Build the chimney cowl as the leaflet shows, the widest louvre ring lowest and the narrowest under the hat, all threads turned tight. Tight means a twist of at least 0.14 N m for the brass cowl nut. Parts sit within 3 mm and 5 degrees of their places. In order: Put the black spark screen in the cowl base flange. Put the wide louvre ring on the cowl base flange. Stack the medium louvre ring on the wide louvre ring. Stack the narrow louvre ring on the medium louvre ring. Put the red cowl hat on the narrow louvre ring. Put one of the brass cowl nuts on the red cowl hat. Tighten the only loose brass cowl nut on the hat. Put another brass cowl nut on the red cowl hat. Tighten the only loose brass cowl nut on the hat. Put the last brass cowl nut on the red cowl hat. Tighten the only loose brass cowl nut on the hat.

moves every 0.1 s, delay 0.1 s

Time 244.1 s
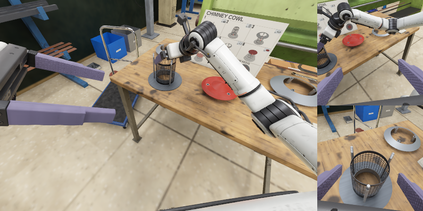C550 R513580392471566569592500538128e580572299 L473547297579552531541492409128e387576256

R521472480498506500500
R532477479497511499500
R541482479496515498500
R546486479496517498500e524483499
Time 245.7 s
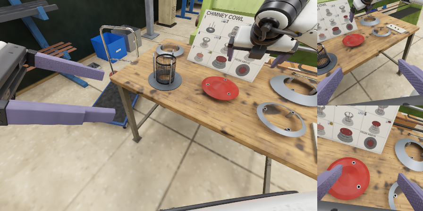C550 R592566359547573550580488442128e619538284 L473546297579552531541492409128e387575257

R551509488501519499500
R551511489501519499500
R552512491502518500500
R552514492503518500500
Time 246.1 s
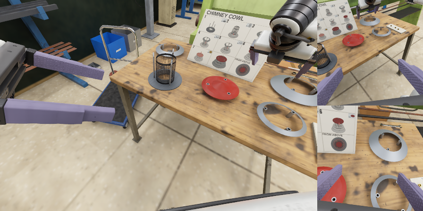C550 R615571354560572536560489421128e625539277 L473546297579552531541492409128e387575257

R552515493505518500500
R552515495506518501500
R552516496506518501500
R551517498508517501500
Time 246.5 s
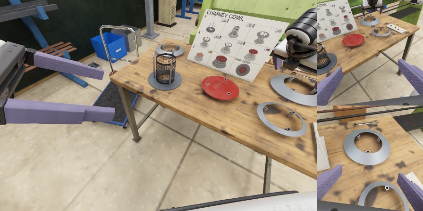C550 R638578352567570523536497407128e628541270 L473546297579552531541492409128e387575257

R550519499509516501500
R551519500510516502500e504499492
R549518501511515502500
R546518502511514501500
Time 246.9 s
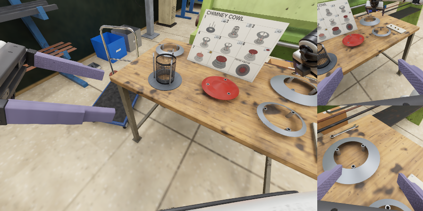C550 R661586351570569516511512401128e630542267 L473546297579552531541492409128e387576256

R537516503509511501500
R525511503507507501500
R514505502504503500500
R505501501502501500500
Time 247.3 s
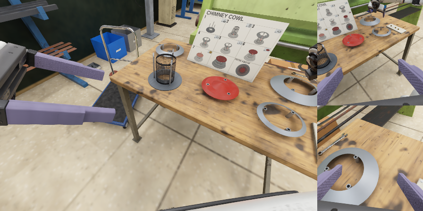C550 R673592352571569514499522402128e630543268 L473546297579552531541492409128e387576256

hold
hold
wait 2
R501503500499500500460
R502506500499500500460
